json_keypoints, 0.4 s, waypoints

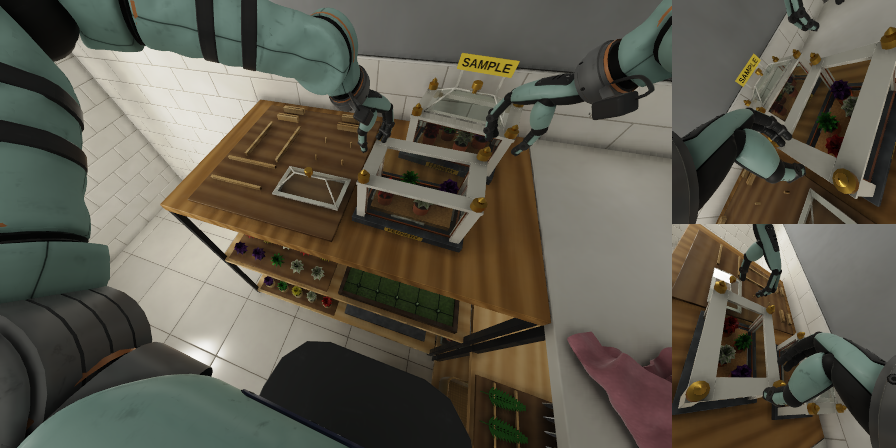R 558 -111 231, 0 0 -100, 66 75 0, 36, tips 12 15 105, 18 63 105, 4 64 105. L 550 108 192, 0 0 -100, -87 49 0, 36, tips 13 -15 105, 20 -63 106, 5 -63 105. Base. Head 20 47. Camera 156 28 494, 50 23 -83, 34 -94 -6
{"right": {"points": [558.1, -110.8, 351.1, 539.4, -132.0, 231.2, 575.9, -90.0, 230.9], "thumb": [12.4, 15.3, 104.6], "index": [17.8, 63.4, 105.1], "middle": [3.6, 63.6, 105.1]}, "left": {"points": [550.4, 108.2, 312.1, 525.9, 122.1, 192.2, 574.4, 94.6, 192.0], "thumb": [12.6, -14.7, 104.8], "index": [19.9, -63.0, 105.6], "middle": [5.2, -63.3, 105.5]}, "base": [0.0, 0.0, 0.000], "head": [0.351, 0.819]}

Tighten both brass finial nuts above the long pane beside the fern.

{"right": {"points": [586.3, -112.1, 337.5, 578.5, -139.3, 217.6, 594.0, -85.7, 217.4], "thumb": [12.6, 15.1, 104.6], "index": [17.8, 63.5, 105.1], "middle": [3.6, 63.3, 105.1]}, "left": {"points": [570.9, 106.4, 313.8, 543.6, 108.9, 193.6, 599.4, 104.6, 193.9], "thumb": [12.8, -14.4, 104.5], "index": [19.9, -63.2, 105.6], "middle": [5.1, -63.3, 105.8]}, "base": [-0.1, 0.0, 0.000], "head": [0.348, 0.820]}
